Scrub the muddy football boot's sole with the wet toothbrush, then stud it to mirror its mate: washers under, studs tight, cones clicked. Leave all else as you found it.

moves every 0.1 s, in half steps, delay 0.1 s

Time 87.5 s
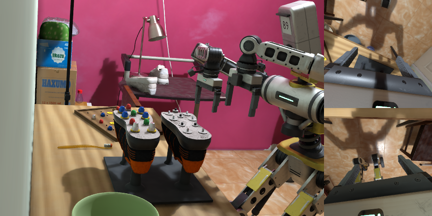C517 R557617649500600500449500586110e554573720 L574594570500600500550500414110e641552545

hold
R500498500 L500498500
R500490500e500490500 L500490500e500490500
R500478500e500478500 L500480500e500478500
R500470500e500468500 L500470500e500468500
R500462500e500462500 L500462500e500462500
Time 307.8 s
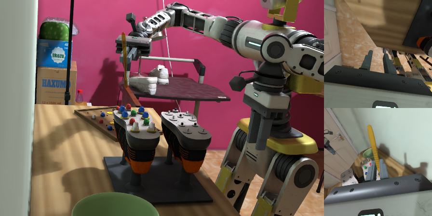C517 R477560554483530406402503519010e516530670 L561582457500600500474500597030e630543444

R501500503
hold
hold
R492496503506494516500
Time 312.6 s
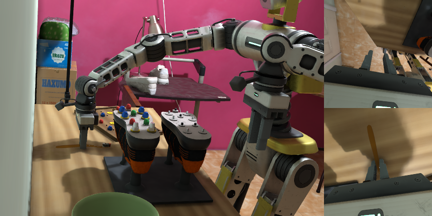C517 R447644573500600501470499595010e497557614 L561582457500600500474500597030e630543444

hold
R500502500
R500508500
R500510500
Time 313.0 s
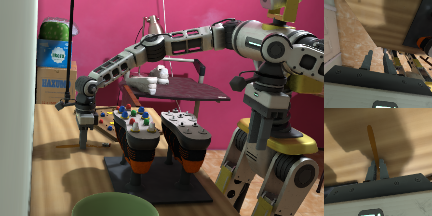C517 R447644574500600501470499595010e497557614 L561582457500600500474500597030e630543444

R500510500
R500512500
R500500500
hold
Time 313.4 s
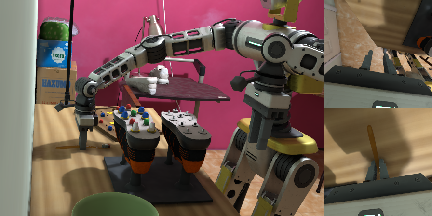C517 R446645574500600501470499595010e497558613 L561582457500600500474500597030e630543444

hold
hold
hold
hold
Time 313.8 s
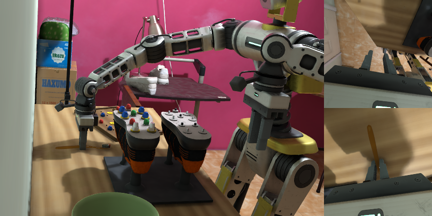C517 R446645574500600501470499595010e497558613 L561582457500600500474500597030e630543444

R500500500500500500524
hold
hold
hold
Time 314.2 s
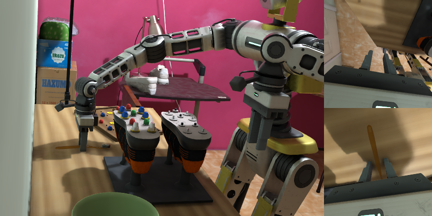C517 R446645574500600501470499595034e497558613 L561582457500600500474500597030e630543444

R502498501
R502478501
R500450500
R508422501499504506500
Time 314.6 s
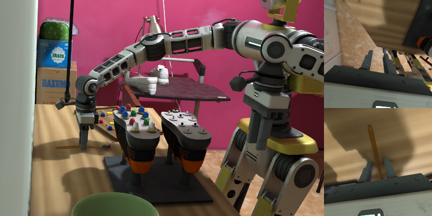C517 R447642574500600501470499595034e497557615 L561582457500600500474500597030e630543444

R523404503500512511500
R539400506500518515500
R554404506501520518500
R565406506500520520500
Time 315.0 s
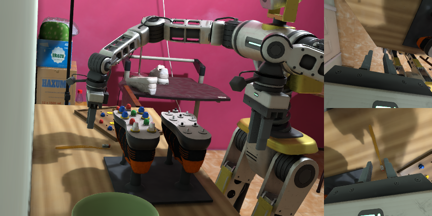C517 R453621574490599501479497598034e495542628 L561582457500600500474500597030e630543444

R569406508498520519500
R571406507498520521500
R571404507498520521500
R567408507497520518500e519450528
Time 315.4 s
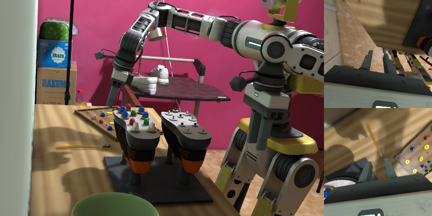C517 R468601576474597502495496600034e498529641 L561582457500600500474500597030e630543444

R560416507495518517500
R550432506496516514500
R535452504498512510500
R521472502500506504500
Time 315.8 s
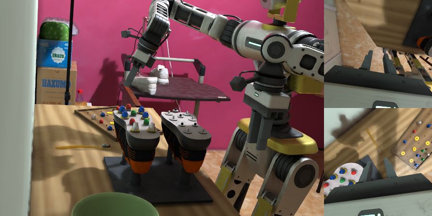C517 R479585577463593503506500600034e502520647 L561582457500600500474500597030e630543444

R509488500
hold
R498500499500500500500
hold
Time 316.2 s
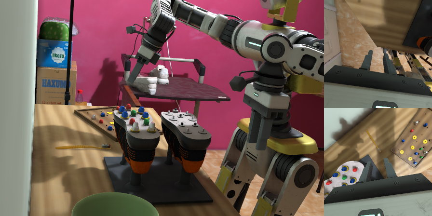C517 R482581578461592503509500600034e502518647 L561582457500600500474500597030e630543444

R498502510496510498500
R495504531491524496500
R494506554483542495500
R491508572477560492500
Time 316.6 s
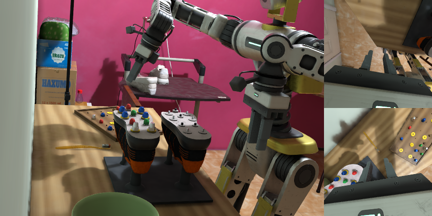C517 R481582582464593504522505598034e504519650 L561582457500600500474500597030e630543444

R489510580476568490500
R490512583476570490500
R489510585478572490500
R489510585479572489500e553520558
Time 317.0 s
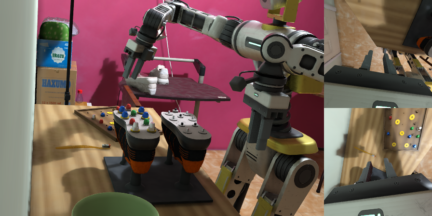C517 R479584600472596503568518572034e512526666 L561582457500600500474500597030e630543444

R489510585481572489500
R489510585483574488500
R489510585486574487500
R488510582488574488500
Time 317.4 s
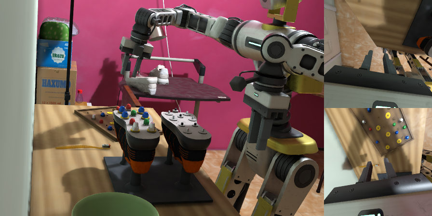C517 R477586619482598501596517521034e524531678 L561582457500600500474500597030e630543444

R488510582490574489500
R489508585491574490500
R491508581494570489500
R491508572496564489500
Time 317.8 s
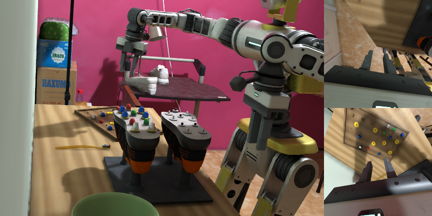C517 R474588637492600501593508465034e533536683 L561582457500600500474500597030e630543444

R491508561498556490500
R493506551499544493500
R494504539500534496500
R498502525500522496500
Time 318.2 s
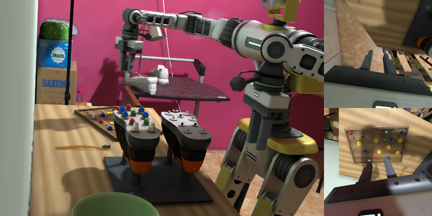C517 R472590650499600500573501431034e536537685 L561582457500600500474500597030e630543444

R499502513501512498500
hold
R499500502
R500500500500500500500
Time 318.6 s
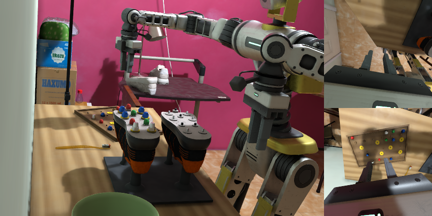C517 R472590653500600500567500425034e536538685 L561582457500600500474500597030e630543444

hold
hold
R503518482500488500497
R510538463500474500500
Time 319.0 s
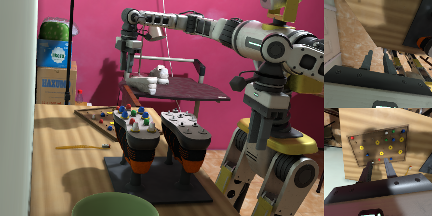C517 R472590652500600500567500426032e536538685 L561582457500600500474500597030e630543444

R516556444500462500500
R519570430498454499500
R520576424498450499500
R520578424500450500500e457494475
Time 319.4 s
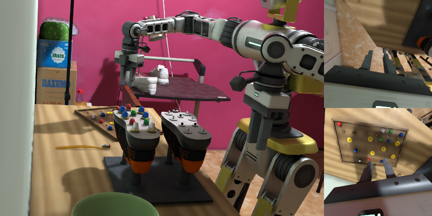C517 R475602641500600500584500446031e532537683 L561582457500600500474500597030e630543444

R522578424499450502500e451492468 Le503494499
R521576426497452501500
R517570435498456499500
R515566445500460500500
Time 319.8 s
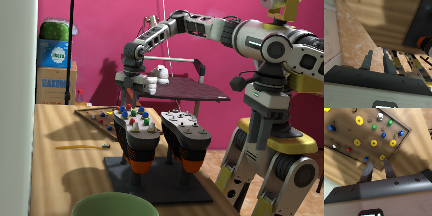C517 R480621623500600500599500485031e522536676 L561582457500600500474500597030e631542444

R509560465499470502500
R505554485497482501500
R502540496
R500524500500498500500
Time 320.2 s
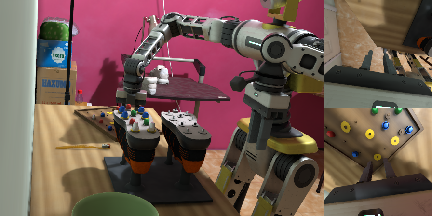C517 R482634616500600500600500504031e514539669 L561582457500600500474500597030e631542444

R498512499
hold
hold
hold
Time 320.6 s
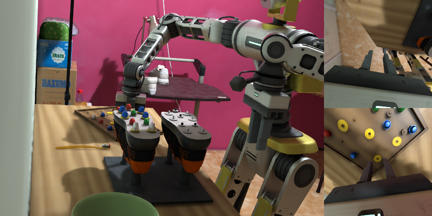C517 R482636616500600500600500505031e513540667 L561582457500600500474500597030e631542444

hold
R500516500
R499530502500502500500
R499524502
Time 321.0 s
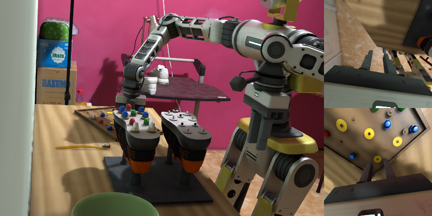C517 R482638616500600500600500505031e512541667 L561582457500600500474500597030e631542444

hold
hold
hold
R498502499
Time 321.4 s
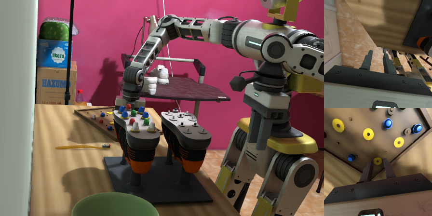C517 R482640616500600500600500504031e511542666 L561582457500600500474500597030e631542444

R498506499
R500510500
R500512500
R500512500
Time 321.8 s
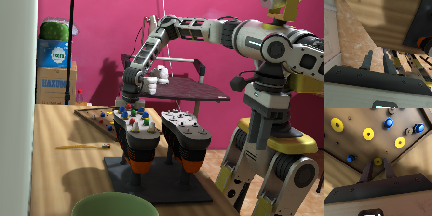C517 R482642616500600500600500504031e511543665 L561582457500600500474500597030e631542444

R500512500
R500510500
R500500500
hold
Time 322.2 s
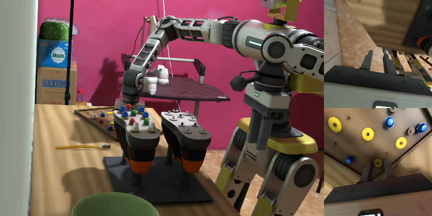C517 R482643616500600500600500504031e511543664 L561582457500600500474500597030e631542444

hold
hold
hold
hold
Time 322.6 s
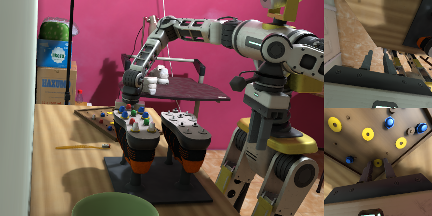C517 R482643616500600500600500504031e511543665 L561582457500600500474500597030e631542444

R500500500500500500497
hold
hold
R500500500500500500497
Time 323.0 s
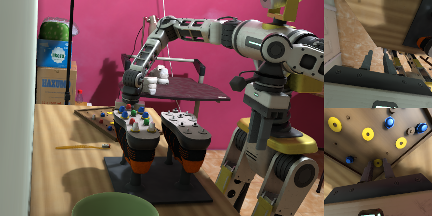C517 R482643616500600500600500504028e511543665 L561582457500600500474500597030e631542444

hold
R500500500500500500497
hold
hold
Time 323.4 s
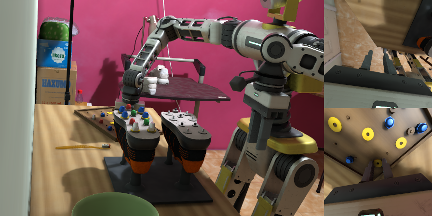C517 R482643616500600500600500504024e511543665 L561582457500600500474500597030e631542444

hold
R500480500
R501452498500498500500
R509428480500484500500
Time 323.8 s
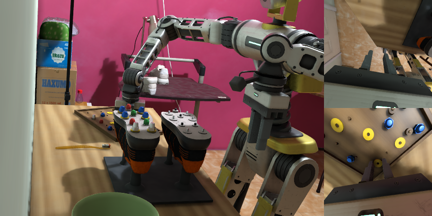C517 R482640616500600500600500504024e511543665 L561582457500600500474500597030e631542444

R520414454500466500500
R529414432500456500500
R538424418500454500500
R539432410500454500500e465470454
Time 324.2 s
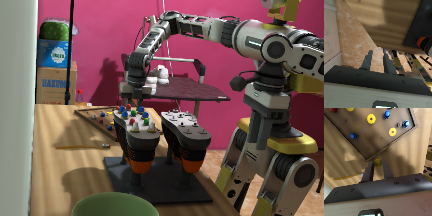C517 R487622605500600500596500530024e512538667 L561582457500600500474500597030e631542444

R540434408500454500500
R541432411501452498500
R541432411501452498500
R539432410500454500500
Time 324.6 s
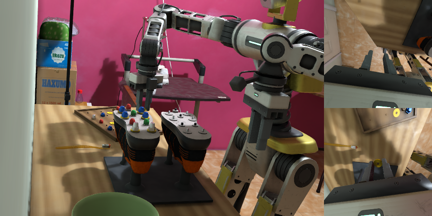C517 R496607585500600500579500562024e504531656 L561582457500600500474500597030e631542444

R540432408500454500500
R542434409500454500500e476460414
R542434409498454499500e484458410
R541440406498454499500
